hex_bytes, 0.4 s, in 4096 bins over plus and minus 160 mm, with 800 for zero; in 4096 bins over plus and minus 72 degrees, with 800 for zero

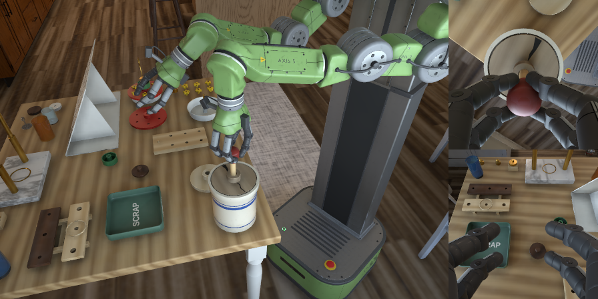R -247 520 817, -71 68 -19, -26 0 97, 47, tips 18 -31 146, 18 31 147, -18 31 146, -18 -31 147. L -4 579 648, 0 100 0, 64 0 77, 5, tips 21 10 144, 18 -12 144, -18 -11 144, -18 13 144. Base. Camera 831, -3 66 75, 100 4 0

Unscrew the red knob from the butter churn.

800800800800800800A0C8008008008008008008008008008008008007FB8037FB8077FE401FFF800800800800800800800800800800800800800800800
